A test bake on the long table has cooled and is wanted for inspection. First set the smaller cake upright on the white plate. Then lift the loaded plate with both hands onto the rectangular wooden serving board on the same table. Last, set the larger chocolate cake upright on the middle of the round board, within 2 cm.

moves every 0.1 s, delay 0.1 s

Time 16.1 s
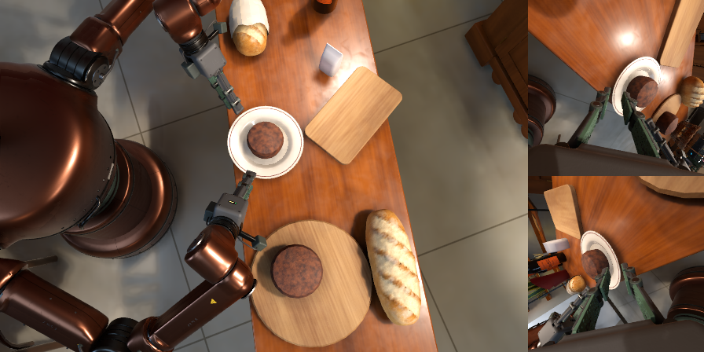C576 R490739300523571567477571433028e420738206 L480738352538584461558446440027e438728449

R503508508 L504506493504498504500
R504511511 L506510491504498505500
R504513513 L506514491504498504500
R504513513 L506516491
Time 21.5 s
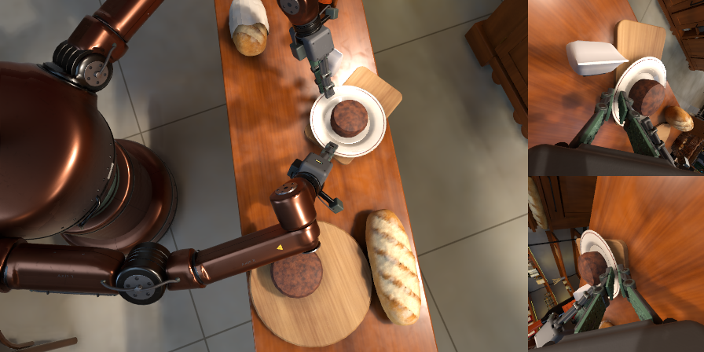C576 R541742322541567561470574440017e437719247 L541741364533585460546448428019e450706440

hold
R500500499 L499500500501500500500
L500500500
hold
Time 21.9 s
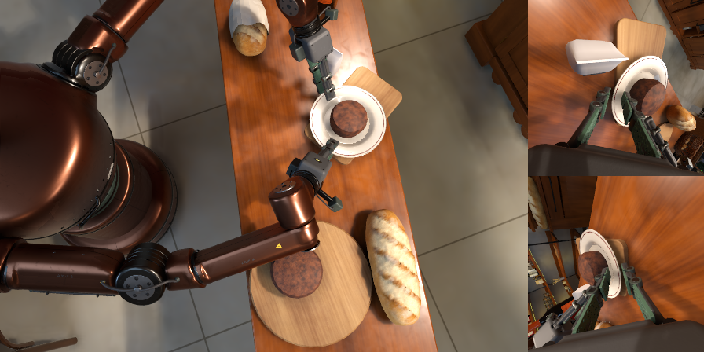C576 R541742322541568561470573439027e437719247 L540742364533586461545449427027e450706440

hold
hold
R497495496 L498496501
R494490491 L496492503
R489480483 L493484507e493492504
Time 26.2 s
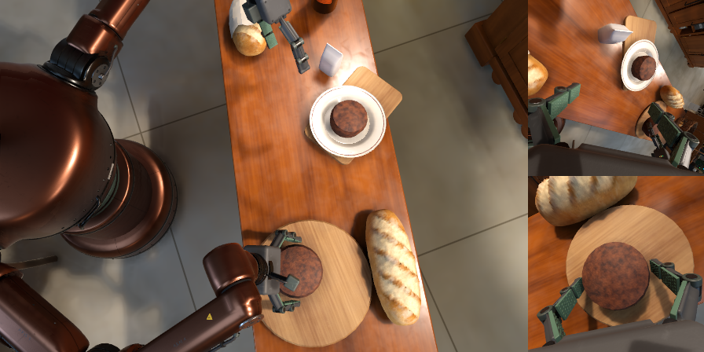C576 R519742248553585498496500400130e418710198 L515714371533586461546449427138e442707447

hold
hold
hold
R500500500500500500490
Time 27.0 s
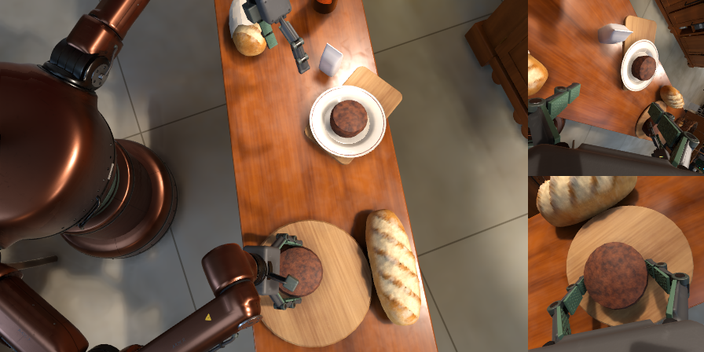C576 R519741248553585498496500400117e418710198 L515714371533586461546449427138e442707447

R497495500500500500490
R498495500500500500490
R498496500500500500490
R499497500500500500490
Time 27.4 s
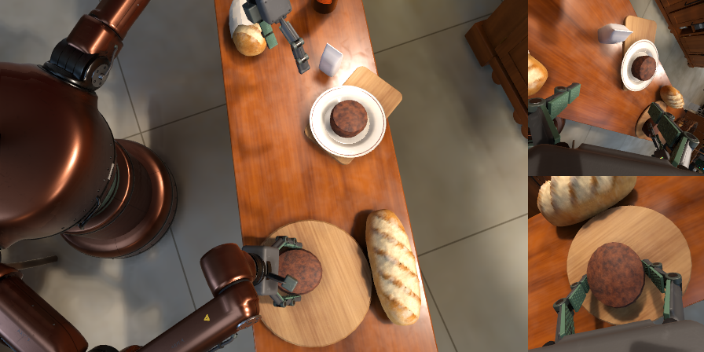C576 R518741248553585498496500400107e418709198 L515714371533586461546449427138e442707447

hold
hold
hold
hold
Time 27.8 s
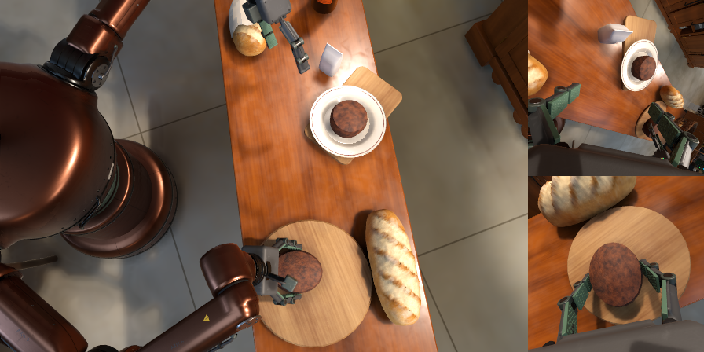C576 R518740248553585498496500400099e418709198 L515714371533586461546449427138e442707447

R499495500
R500490500
R506484496
R513481491
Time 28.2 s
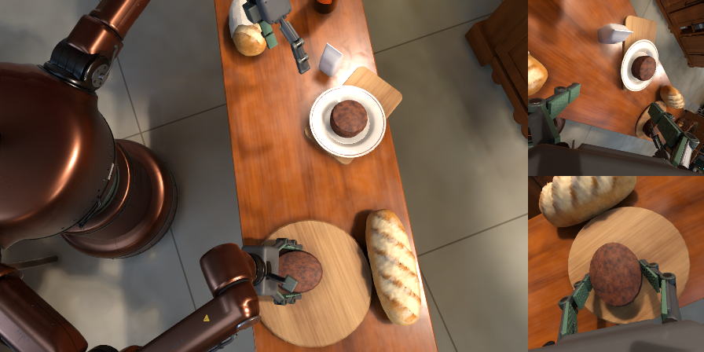C576 R518739248553585498495500400098e418709198 L515714371533586461546449427138e442707447

R520485486
R523493484
R520502486
R515509490
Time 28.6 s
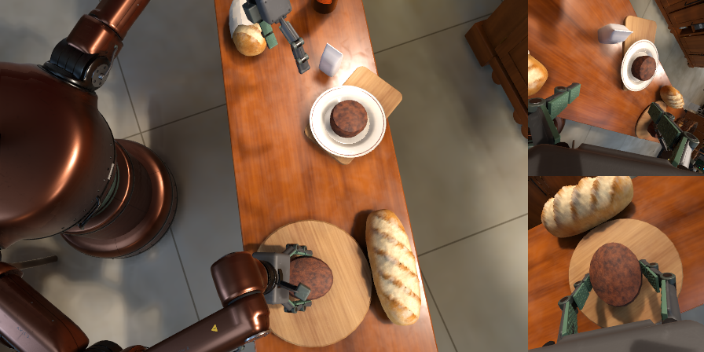C576 R525735244552585498496500400098e420706201 L515714371533586461546449427138e442707447

R508513494
R503513497
R500508499
hold
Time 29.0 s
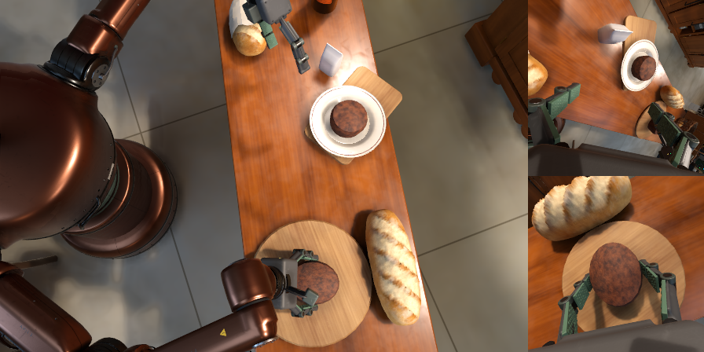C576 R527739242553585498496500400098e420708201 L515714371533586461546449427138e442707447

L499499500
hold
hold
R500500500500500500540
hold
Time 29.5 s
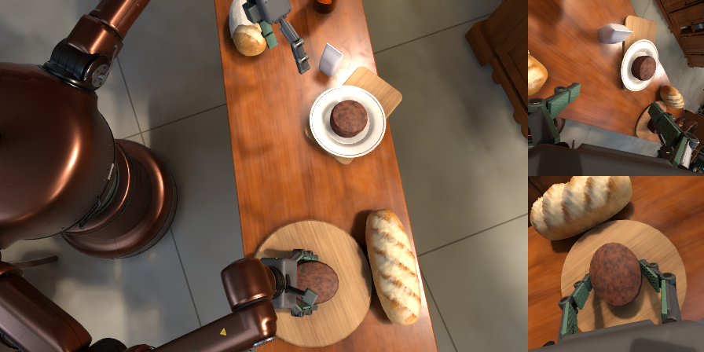C576 R527740242553585498496500400100e420708201 L515714371533586461546449427138e442707447

hold
hold
hold
hold
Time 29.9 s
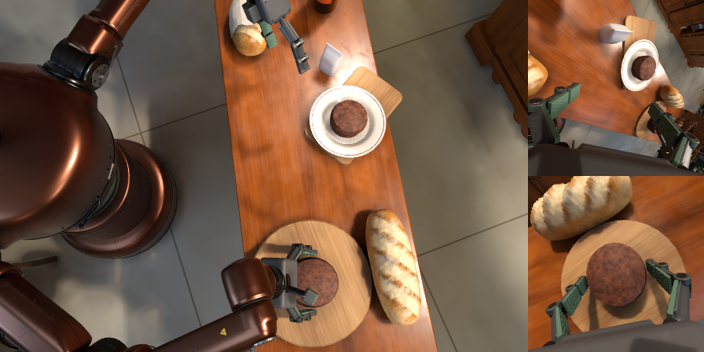C576 R527740242553585498496500400125e420708201 L515714371533586461546449427138e442707447

hold
hold
R498497500
R495493500
R490484500
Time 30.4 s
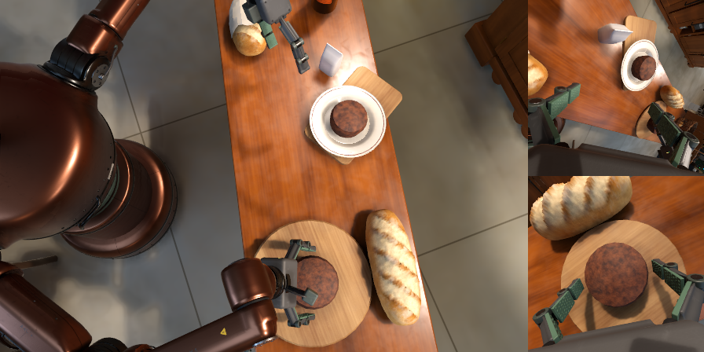C576 R527740242553585498496500400138e420708201 L515714371533586461546449427138e442707447

R484474500
R479465501
R476458501
R474452501
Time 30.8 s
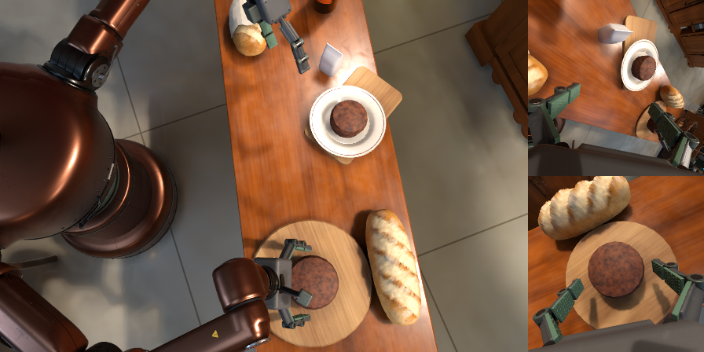C576 R522732242553585498496500400138e418704199 L515714371533586461546449427138e442707447

R473447501
R474445501
R477447501
R482456501
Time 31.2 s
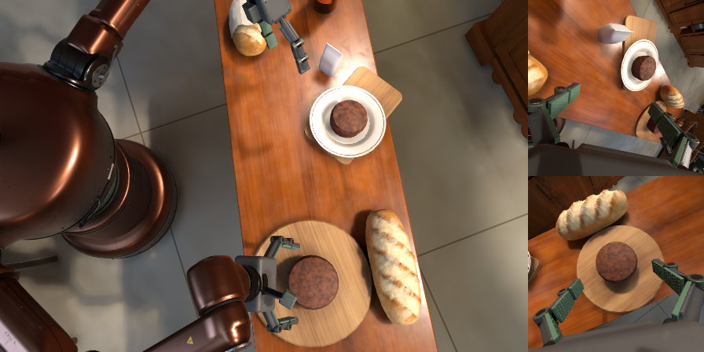C576 R515718242553585498495500400138e416697197 L515714371533586461546449427138e442707447

R487467500
R491479500
hold
hold
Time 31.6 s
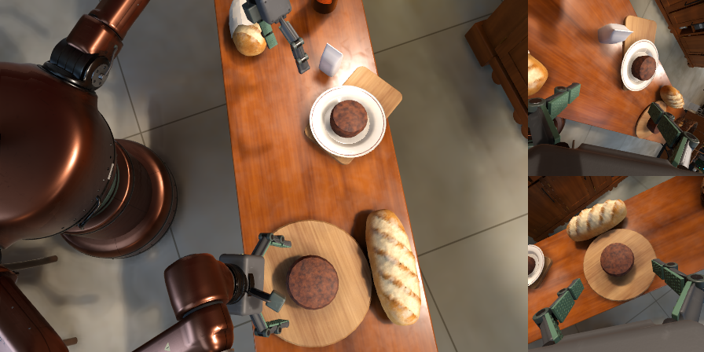C576 R510705243553585498496500400138e414690197 L515714371533586461546449427138e442707447

hold
hold
hold
hold
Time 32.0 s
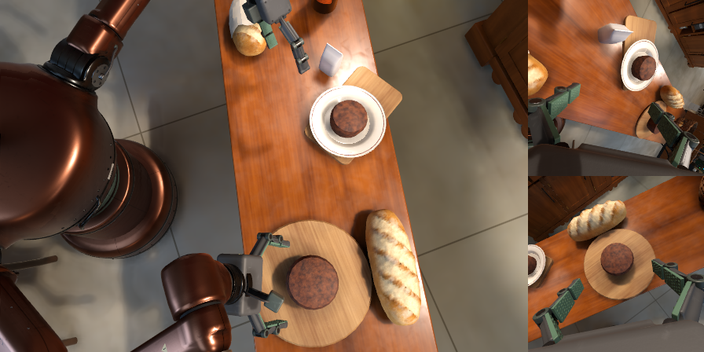C576 R510705243553585498496500400138e414690198 L515714371533586461546449427138e442707447

hold
hold
hold
hold
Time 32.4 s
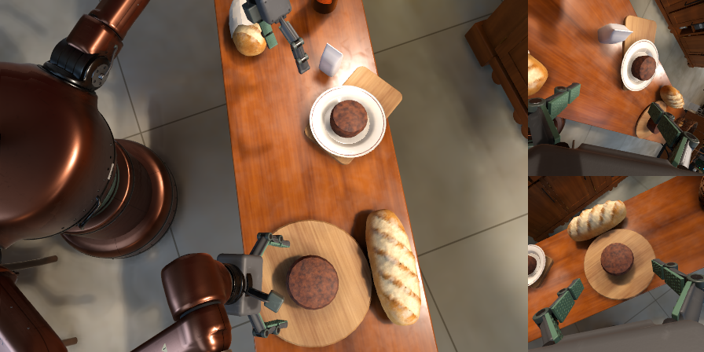C576 R510705243553585498496500400138e414690198 L515714371533586461546449427138e442707447

done
